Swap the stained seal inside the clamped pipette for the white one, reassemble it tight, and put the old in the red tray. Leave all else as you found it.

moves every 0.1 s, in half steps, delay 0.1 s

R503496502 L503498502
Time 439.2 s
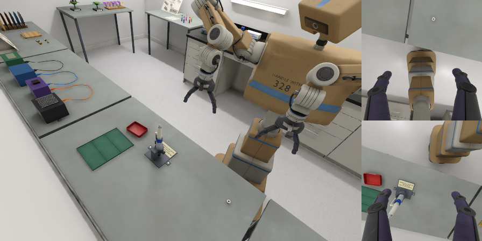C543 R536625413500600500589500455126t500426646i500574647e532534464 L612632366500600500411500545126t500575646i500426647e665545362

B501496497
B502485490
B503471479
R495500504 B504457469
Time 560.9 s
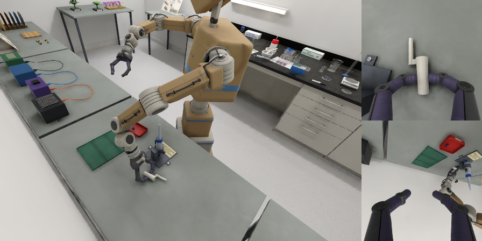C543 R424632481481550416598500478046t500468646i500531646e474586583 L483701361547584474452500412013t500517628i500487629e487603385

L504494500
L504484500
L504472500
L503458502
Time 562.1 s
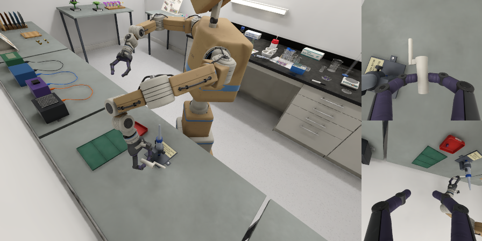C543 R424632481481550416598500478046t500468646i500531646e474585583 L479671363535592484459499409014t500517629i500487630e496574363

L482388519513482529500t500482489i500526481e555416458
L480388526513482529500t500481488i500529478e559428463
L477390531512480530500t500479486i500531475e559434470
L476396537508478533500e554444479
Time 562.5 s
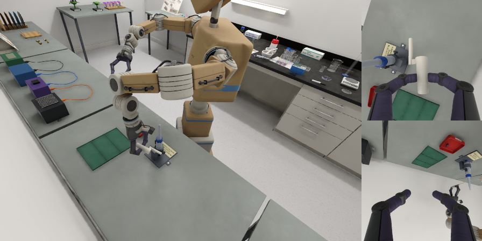C543 R424632481481550416598500478046t500468646i500531646e474585583 L474649368515599495471500404013t500516629i500487629e509559354

L470398547509476536500e549454485
L466404557508472537500e541464489
L464414560506472536500
L464424565504472537500e514466508
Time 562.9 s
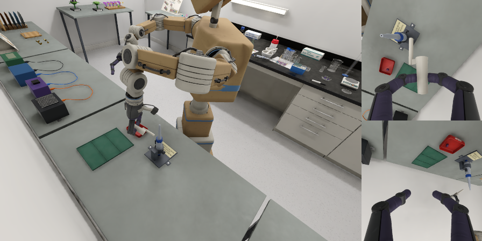C543 R424632481481550416598500478046t500468646i500531646e474586583 L466630379489599500490499400013t500516628i500487629e518551351

L465432563503472534500t500481488i500530477e503460518
L471440557502476529500t500483490i500528480e496460523
L477452547500480523500t500486493i500523485
L482466534500486519500t500490495i500519489
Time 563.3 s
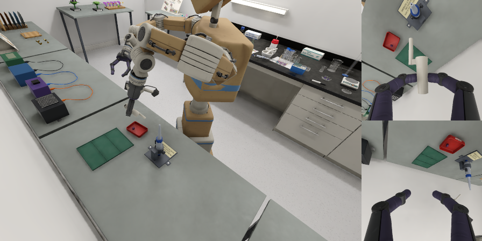C543 R424632481481550416598500478046t500468646i500531646e474585583 L459618390468595497507499400013t500516629i500487630e518543355

L489476523499490513500t500491496i500516491
L497486512500496507500
L501492505
L502496501
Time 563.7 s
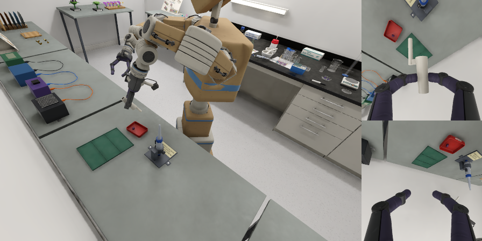C543 R424632481481550416598500478046t500468646i500531646e474585583 L457615393463593496512500401014t500517630i500487630e518541357

hold
hold
hold
hold
B498499504
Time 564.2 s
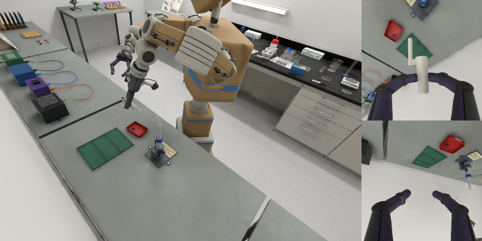C543 R424632481481550416598500478046t500468646i500531646e474585583 L457615393463593496511500401014t500517630i500487630e518541357

B492497515
B483494532
B474491548
B467488561
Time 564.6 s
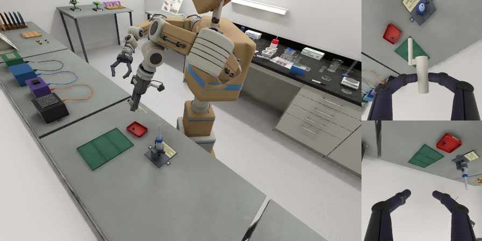C543 R430632473488550414599500486046t500468646i500531646e472585579 L470615388463593493519500402014t500517630i500487630e534541357

Lt500489494 B463486568
B460485574
B463486570
B466487564
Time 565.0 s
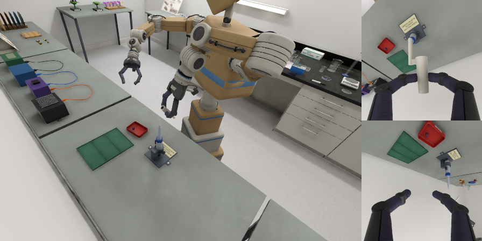C543 R449631457505550414600500506046t500468646i500531646e469585569 L505615382465593486538500408014t500517630i500487630e573541364

B471489554
B478492541
B488496523
hold
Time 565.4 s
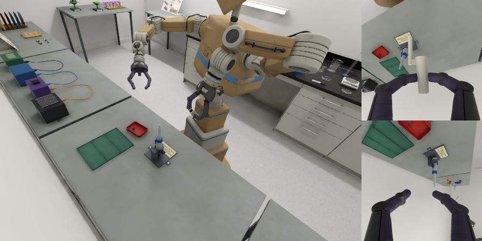C543 R462631450515550415598500518046t500468646i500531646e467586563 L526615382467593482549500413014t500517630i500487630e596541372

hold
hold
hold
hold
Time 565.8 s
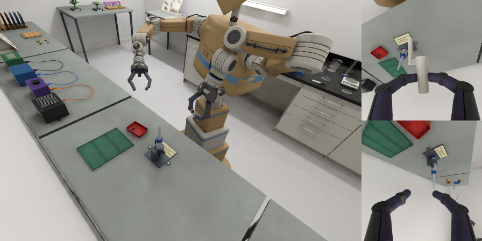C543 R461632449516550415598500518046t500468646i500531646e467586563 L526615381468593482549500413014t500517630i500487630e596541372

hold
hold
hold
hold
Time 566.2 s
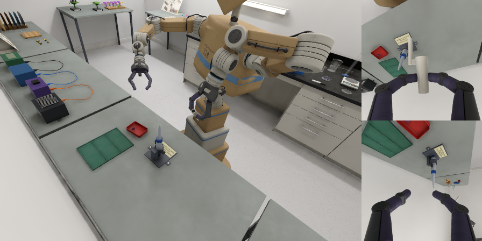C543 R461632449516550415598500518046t500468646i500531646e467585563 L526615382467593482549500413014t500517630i500487630e596541372

hold
L492496505497500505500
L479496508492498509500
L458496517486498520500
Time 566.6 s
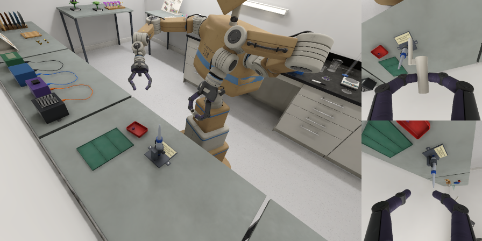C543 R461632449515550415598500518046t500468646i500531646e467585563 L524615382465591479550500413014t500517630i500487630e595541372

L436494525481498528500
L420492529476498537500t500488492i500517490
L412490532476498541500t500486491i500520488
L409490532475496543500t500484489i500523484
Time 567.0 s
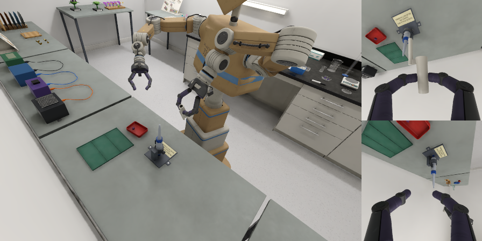C543 R461632450515550415598500518046t500468646i500531646e467585563 L508614387446577466551498414013t500517629i500487630e581539378

L412494532473496542500t500482488i500526481e387502566
L422508530475498539500t500481487i500529478e388510576
L436524525479500532500t500479486i500531475e398518579
L463546515486500520500e418532561
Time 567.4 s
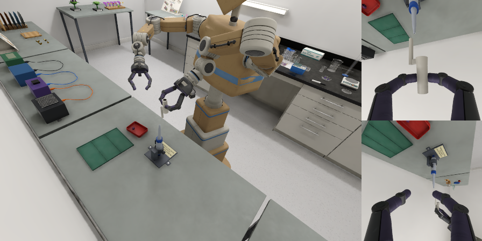C543 R461632450516550415598500518046t500468646i500531646e467585563 L491615392430554454554498416013t500516628i500487630e559540392

L487562506e441548533
L502572501498500503500t500480486e456560511
L505574499499500502500t500483489i500528480e462562505
L505572499t500486492i500524485
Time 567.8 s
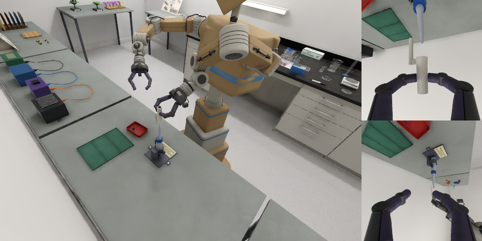C543 R461632450516550415598500518046t500468646i500531646e467585563 L488629393428550452554497416013t500516628i500487630e549550397

L504566500t500489494i500519489
L504554500t500491495i500516491e486556492
L504542500t500491495i500516491e492548490
L506534501e494536494
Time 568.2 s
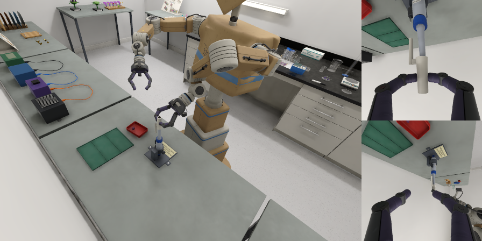C543 R461632450516550415598500518046t500468646i500531646e467585563 L488641392428550452554497416014t500517629i500487630e545561397

L505530503
L505528503
L503526502e499530490
L504514500
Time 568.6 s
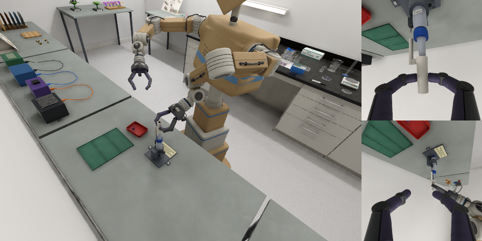C543 R461632450515550415598500518046t500468646i500531646e467585563 L488648393428550452554497416014t500517629i500487630e544567396

hold
L505500503
hold
hold
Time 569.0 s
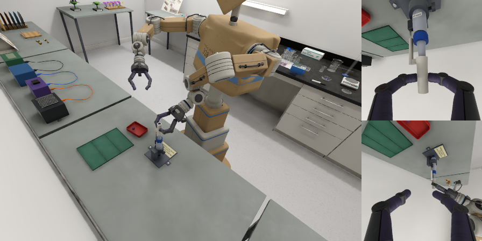C543 R461632450516550415598500518046t500468646i500531646e467585563 L488649393428550452554497416014t500517629i500487630e544569396

hold
L504496500
hold
hold
hold
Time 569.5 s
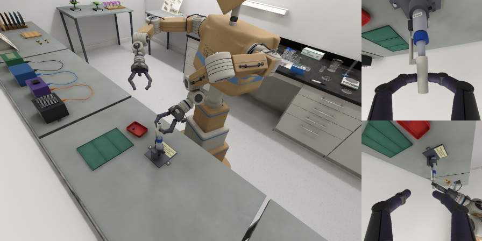C543 R461632450516550415598500518046t500468646i500531646e467585563 L488649392428550452554497416014t500517629i500487630e544568396

hold
hold
L505496503
hold
hold
L506498501
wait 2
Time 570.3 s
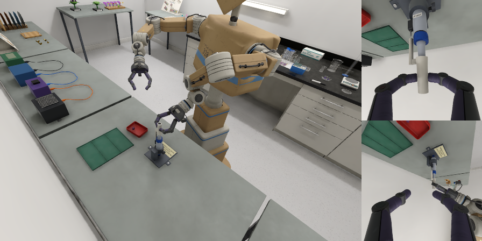C543 R461632450516550415598500518046t500468646i500531646e467585563 L489649392428550452554497416014t500517629i500487630e544568396

L503504502
L503512502e502520489
L503516502e505524487
L506514501e509520489
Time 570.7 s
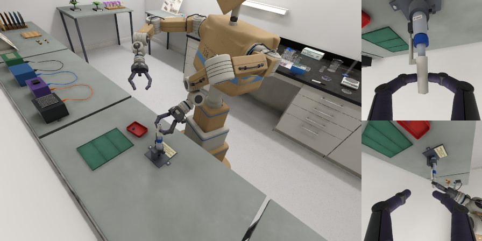C543 R461632450516550415598500518046t500468646i500531646e467585563 L489651392428550452554497416014t500517629i500487630e545572394

L505508503e504514493
hold
hold
L503496502
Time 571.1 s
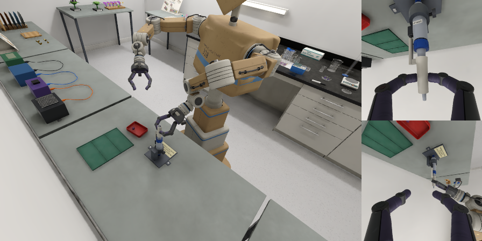C543 R461632450516550415598500518046t500468646i500531646e467586563 L489653392428550452554497416014t500517629i500487630e545574393

hold
hold
L505502503
L505510503e504514493
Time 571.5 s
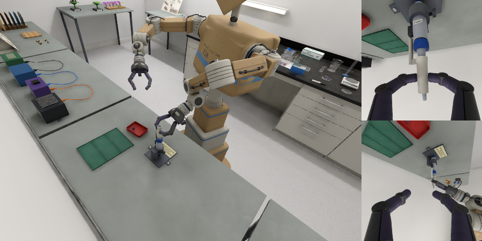C543 R461632450516550415598500518046t500468646i500531646e467586563 L489653392428550452554497416014t500517629i500487630e545574393

L505516503e507520492
L504518500e506518490
L506520501t500489494i500518489e506516494
L505522503t500486493i500521487e503516495
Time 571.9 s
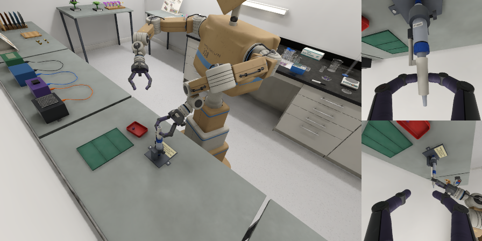C543 R461631450515550415598500518046t500468646i500531646e467585563 L489656392428549452554497416014t500518629i500487630e547578391

L505514503t500484491i500524484
Lt500482489i500526481
Lt500480487i500529478
Lt500478486i500531475
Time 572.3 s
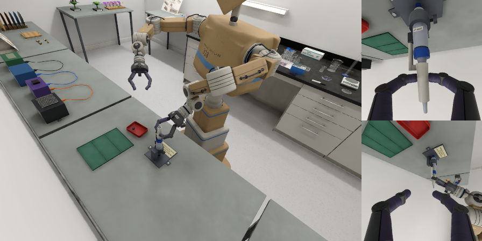C543 R461632450516550415598500518046t500468646i500531646e467585563 L489657392428549452554497416014t500517629i500487629e547579391

L505504503
hold
L505506503
L505510503
L505514503e502512497
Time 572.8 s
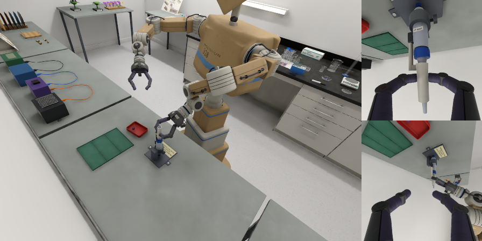C543 R461632450516550415598500518046t500468646i500531646e467585563 L488658392427549452554497416013t500517629i500487629e547579391

L508518502e507518492
L508522502e505518496
hold
hold
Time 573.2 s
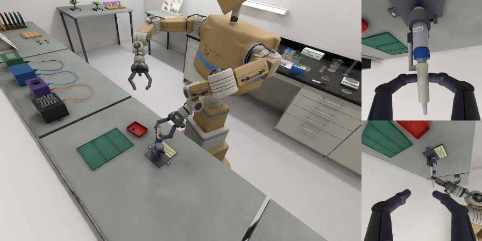C543 R461632450516550415598500518046t500468646i500531646e467585563 L488658392427549452554497416013t500517628i500487629e548580389

hold
L508512507
L508504507
L506498506
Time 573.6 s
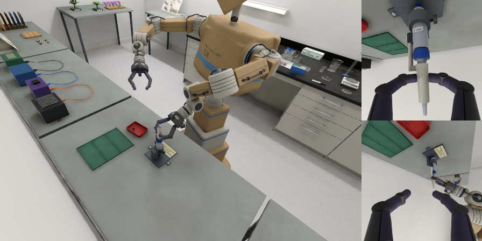C543 R461632450516550415598500518046t500468646i500531646e467586563 L488658392427549452554497416013t500517629i500487629e549580388

L506492506
L506492506
L506492506
hold
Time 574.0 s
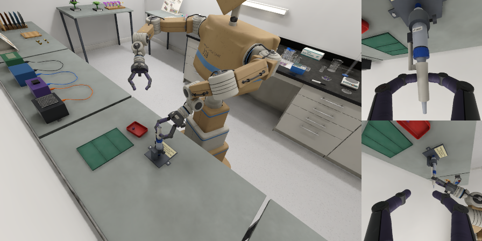C543 R461632449516550415598500518046t500468646i500531646e467585563 L489657392428550452554497416013t500517629i500487630e549581388

hold
L506496506t500483489i500526481
Lt500494497i500510495
Lt500501500i500500501
L504494505t500503500i500497500
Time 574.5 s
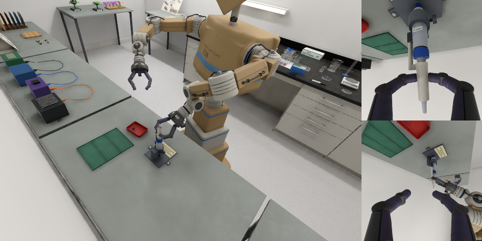C543 R461631450515550415598500518046t500468646i500531646e467585563 L489657392428550452554497416015t500518630i500487630e549581388

Lt500504499i500496500
L504492505t500515500i500482499
L509486508502500497500t500520507i500475507
L517478510504500493500t500515507i500480507
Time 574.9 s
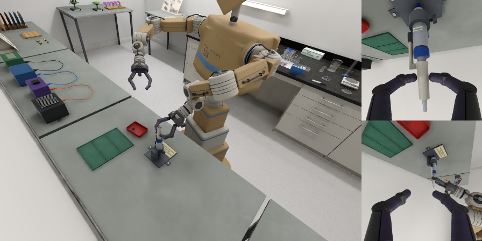C543 R461632450516550415598500518046t500468646i500531646e467585563 L489657393428550452554497416034t500528630i500477631e550581387

L524464514508500486500t500506505i500490506e503468495
L532450517511500481500t500501503i500495506e499432502
L538434515516504477500t500510509i500485509e518396490
L542426511519508472500t500516509i500484508e551388469
